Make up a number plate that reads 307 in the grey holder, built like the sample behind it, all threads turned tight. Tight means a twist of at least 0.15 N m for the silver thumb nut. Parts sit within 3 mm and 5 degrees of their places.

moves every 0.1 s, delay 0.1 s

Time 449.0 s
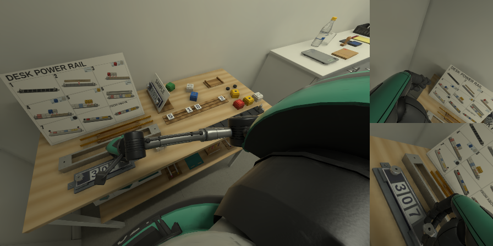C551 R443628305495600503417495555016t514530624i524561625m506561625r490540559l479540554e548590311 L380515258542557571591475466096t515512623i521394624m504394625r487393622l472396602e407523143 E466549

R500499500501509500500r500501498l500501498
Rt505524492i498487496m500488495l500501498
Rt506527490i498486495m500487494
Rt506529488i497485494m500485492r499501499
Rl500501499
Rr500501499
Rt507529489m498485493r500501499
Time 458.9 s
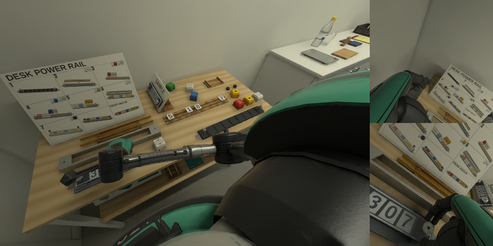C551 R442627304498600505457494590032t514523625i524570625m506570626r490540566l479539560e535597301 L380515258542557571591475466096t515512623i521394624m504394625r487393622l472396602e407523144 E466549

R486481493499489500500
R477486488499484499500
R471492485499480499500
R469495484499479499500
R469497485499479500500
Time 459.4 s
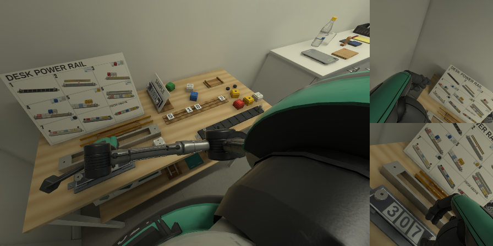C551 R433621299498600503437496577032t514523625i524570625m506570626r490540566l479539560e530595303 L380515258542557571591475466096t515512623i521394624m504394625r487393622l472396602e407523144 E466549

R469499485499480500500e482491504
R469500484499479499500
R470501484499479499500
R470503484499479499500
R471506485499480500500
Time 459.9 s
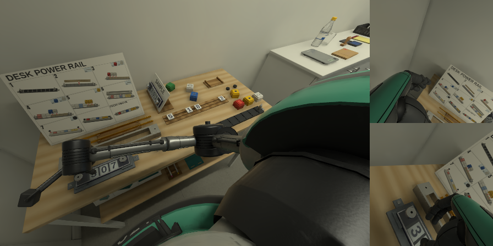C551 R417621291499600501413499550032t514523625i524570625m506570626r490540566l479539560e520591304 L380515258542557571591475466096t515512623i521394624m504394625r487393622l472396602e407523143 E466549

R476508488499483500500
R484509492500487500500
R492506496500493500500
hold
hold
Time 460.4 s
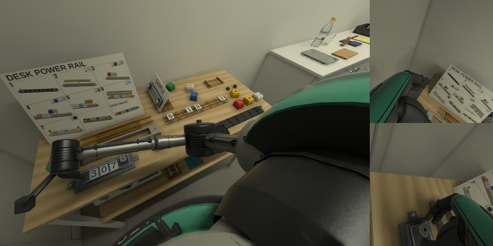C551 R408624287500600500404500529032t514523625i524570625m506570626r490540566l479539560e513588303 L380515258542557571591475466096t515512623i521394624m504394625r487393622l472396602e407523143 E466549

hold
R500505501
R499508501500499500500
R499510501
R499507500
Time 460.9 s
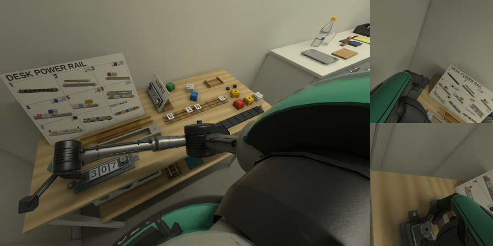C551 R408626287500600500404500529032t514523625i524570625m506570626r490540566l479539560e513588303 L380515258542557571591475466096t515512623i521394624m504394625r487393622l472396602e407523144 E466549

R500506500
R501504500
R501503500
hold
Rt501500500
R500501500
hold
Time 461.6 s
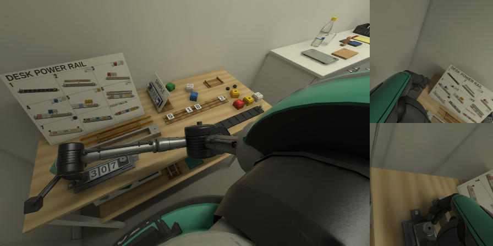C551 R408628287500600500404500529032t514523624i524570625m506570626r490540566l479539560e513589302 L380515258542557571591475466096t515512623i521394624m504394625r487393622l472396602e407523144 E466549

hold
R500500500501500503500t501506500i500495500m500494500
R501498499501500505500
R501499499501500504500i500495500m500494500
Rt500505500i500495500m500494500
Rt499500500i500495500m500494500
Rt500499500i500495500m500499499
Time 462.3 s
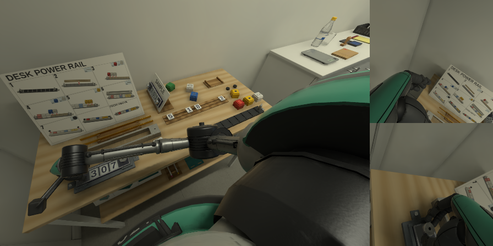C551 R408628287495600501404495529020t515529625i524564626m506563626r490540566l479539560e515590302 L380515258542557571591475466096t515512623i521394624m504394625r487393622l472396602e407523144 E466549

Rt500503499i499499499m500497498
R501500500t501517496i499495498m500493497r500501499l500500499
Rt503528490i498490496m499487495r500500497l500500497
Rl501500497
Rt502524491i498489496r500500497
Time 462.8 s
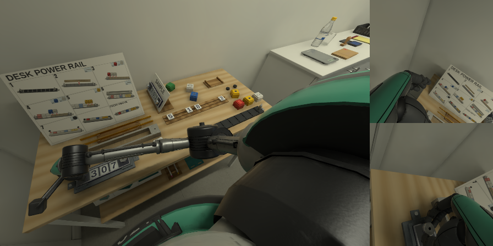C551 R408628287495600501404495529016t515531624i524562625m506562626r490540564l479539558e515590302 L380515258542557571591475466096t515512623i521394624m504394625r487393622l472396602e407523144 E466549

R500499500500501501500i498488496r500500497l501501497
R500499500500503501500
R500499500500506500500r500500497l500500498
R499499500500510500500r500500497l500500498
R499499501500512500500e495501494
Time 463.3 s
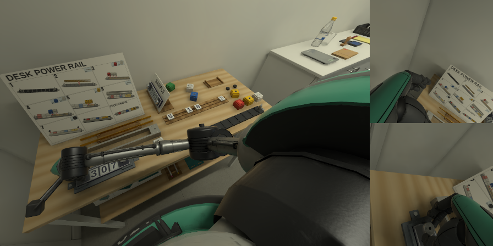C551 R408628287495600502407495536016t514531624i524562625m505562626r490540559l479540554e515591301 L380515258542557571591475466096t515512623i521394624m504394625r487393622l472396602e407523143 E466549

R500500500500509500500
Rt505527490i497488496m500485493r500501498l500501498
R500500501t506530488i497486495m500484492
Rt506533486i497485494m500482491
Rr499501499l500501499
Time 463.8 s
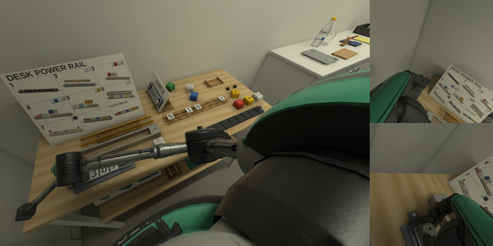C551 R408628287495600502410495543015t513531624i524561625m505562626r491541557l479541551e514591300 L380516258542557571591475466096t515512623i521394624m504394625r487393622l472396602e407523144 E466549

R500500501500502500500t507533486r499502499
R500499501500507500500
R500499500500512500500
R500500500500515500500
R500500500500514500500
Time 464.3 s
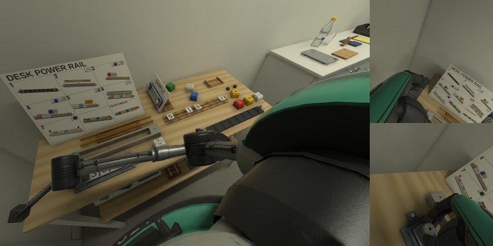C551 R408628287496600502417495555015t512531624i524560625m506562626r490542556l478542551e512592297 L380515258542557571591475466096t515512623i521394624m504394625r487393622l472396602e407523144 E466549

hold
R500499500500503500500
Rt509533485r500501500
hold
hold
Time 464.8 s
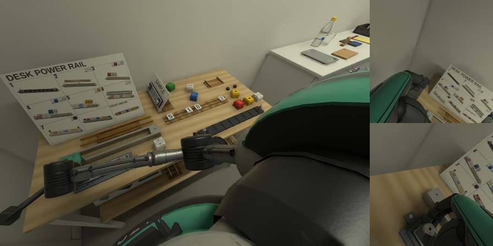C551 R408628287496600503421495561015t512531624i524560625m506562626r490543556l478542551e511592295 L380515258542557571591475466096t515512623i521394624m504394625r487393622l472396602e407523144 E466549

R500500500500505501500e497497503
R500500500500511501500e492494503
R500499501500511500500
Rt510533485
hold
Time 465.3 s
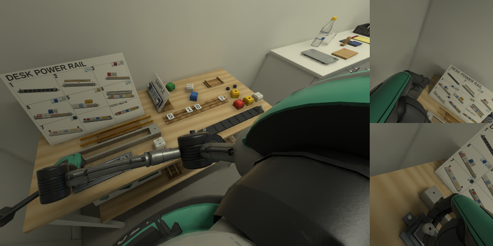C551 R408628287496600503428495569015t513531624i524561625m506562626r490543556l478542551e509591295 L380515258542557571591475466096t515512623i521394624m504394625r487393622l472396602e407523144 E466549

hold
R500499500500506500500e494495502
R500499500500511500500e490491503
R499499500500509500500
R499500500500504500500
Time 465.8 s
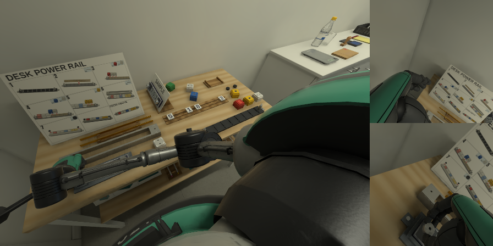C551 R408628287497600503435495576015t514531624i524561625m506562626r490543556l478542551e506588296 L380515258542557571591475466096t515512623i521394624m504394625r487393622l472396602e407523144 E466549

R500500500
hold
hold
R500499500500506500500e494495501
R500499500500511500500e489492501
R500499500500510500500
